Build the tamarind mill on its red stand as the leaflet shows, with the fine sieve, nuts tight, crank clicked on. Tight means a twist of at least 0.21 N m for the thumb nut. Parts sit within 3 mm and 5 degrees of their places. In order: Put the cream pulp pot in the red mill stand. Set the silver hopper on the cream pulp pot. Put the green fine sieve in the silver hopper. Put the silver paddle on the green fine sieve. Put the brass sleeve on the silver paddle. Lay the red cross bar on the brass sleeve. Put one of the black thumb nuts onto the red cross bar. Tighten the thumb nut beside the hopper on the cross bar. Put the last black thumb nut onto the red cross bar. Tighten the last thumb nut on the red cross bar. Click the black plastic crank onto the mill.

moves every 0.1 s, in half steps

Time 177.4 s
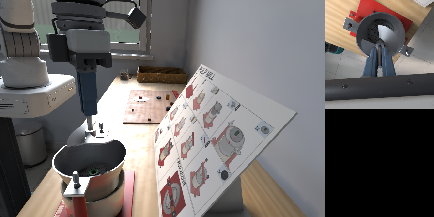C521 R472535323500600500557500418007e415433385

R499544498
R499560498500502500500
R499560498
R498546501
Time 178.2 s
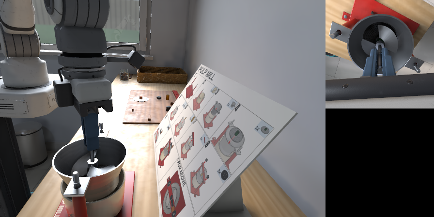C521 R472552323500600500557500418007e420439380

R500520500
R500514500
hold
hold
R500500500500500500521
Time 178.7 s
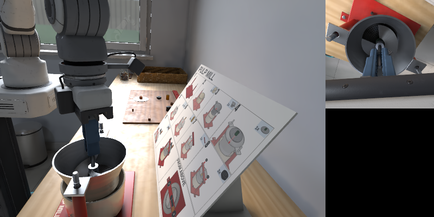C521 R472555323500600500557500418007e420440379

hold
hold
hold
hold
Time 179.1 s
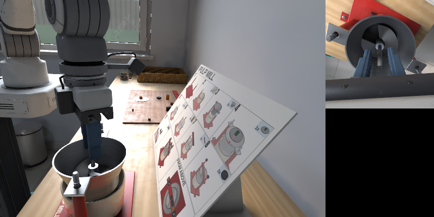C521 R472555323500600500557500418028e420440379

hold
R500496500
R500474500
R499446503
R503424512
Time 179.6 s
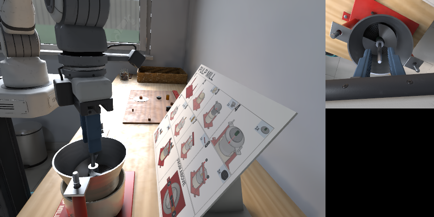C521 R472549323500600500557500418028e419438380

R506420529
R515438561
R522464592
R525486609
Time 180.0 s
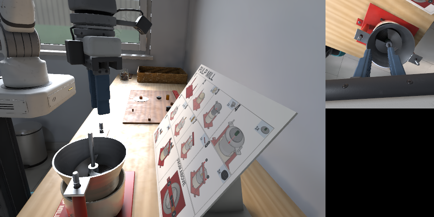C521 R475537335500600499557500418028e415430390

R527498612500500500503
R527504612
R527508612
R526512610502502499500
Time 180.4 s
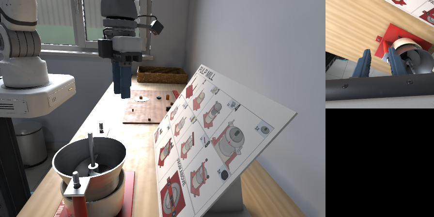C521 R480537359500600499557499418031e415426402

R525514609
R525518609
R526520610
R526520610
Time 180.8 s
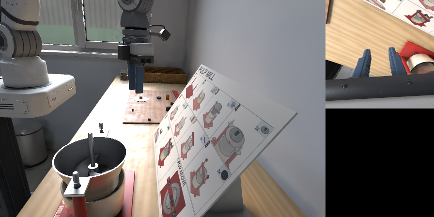C521 R486541382500600499556499417031e417424411

R525522609503500501503
R527522607
R527526607
R527526607
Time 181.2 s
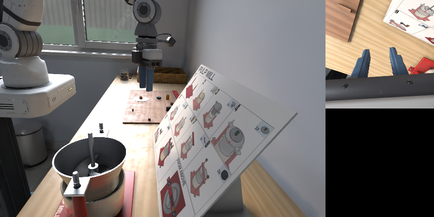C521 R491546405500600500556500417034e422425420

R525528609500500500500
R527526607
R527528607
R526528606
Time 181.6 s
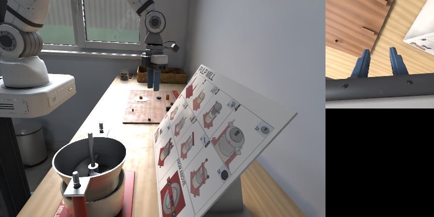C521 R497551427500600499556499417034e428429429

R526530606502500499503
R527530607
R527530607
R527530607
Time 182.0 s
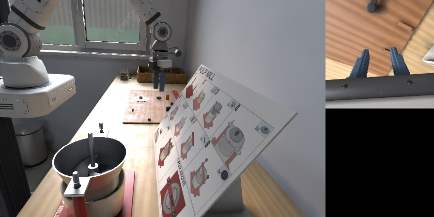C521 R502558450500600499556499417037e435434440

R526530606
R526530606
R527530607502502499500
R527528607
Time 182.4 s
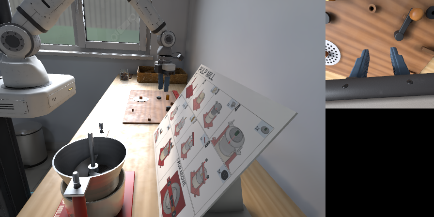C521 R508564473500600499555499417037e442442452

R527526607500500500503
R524524607
R525522604
R520516586
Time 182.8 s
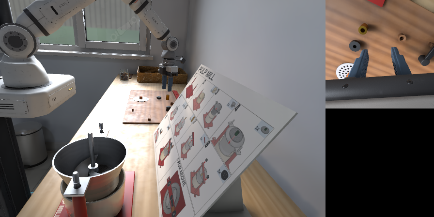C521 R513570495500600499555499417040e446453464

R516512563
R508506533
hold
hold
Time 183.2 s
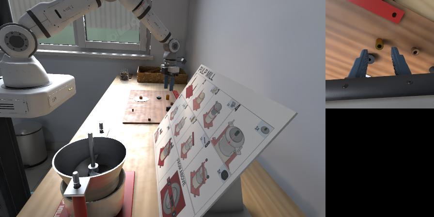C521 R515571504500600499555499417040e448458469

hold
hold
hold
R500516500
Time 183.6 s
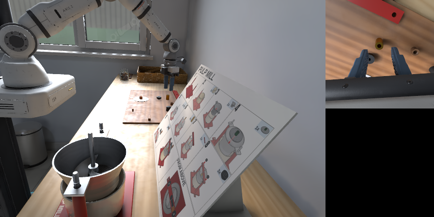C521 R515572504500600499555499417040e448458469

R501532502503500501494
R499542503
R500540500500502500491
R497534499
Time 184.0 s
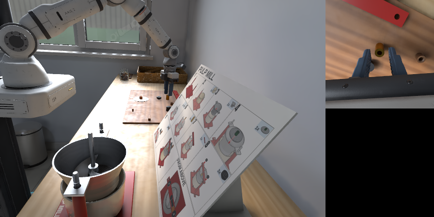C521 R515579504500600500555500416031e450462470

R500528500
R500516500
R500506500
hold
R500498500500500500469
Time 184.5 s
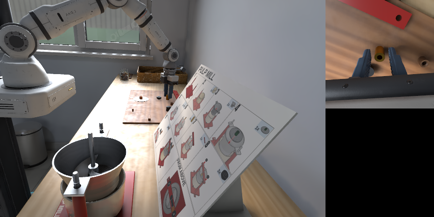C521 R515583504500600500555500416031e451464471

hold
hold
hold
hold
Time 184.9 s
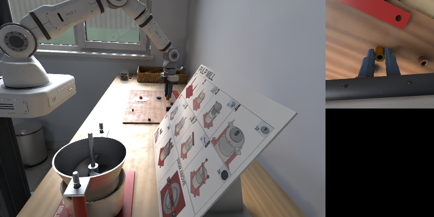C521 R515583504500600500555500416017e451464471

hold
R500488500
R500466500
R497448499
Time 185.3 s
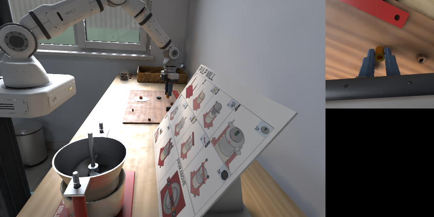C521 R515578504500600500555500416017e450463470

R497446499
R500460500
R500480500
R500494500
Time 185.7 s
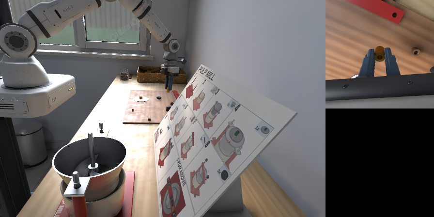C521 R515572504500600500555500416017e448458469

hold
hold
R495494475
R487488447
R481480421
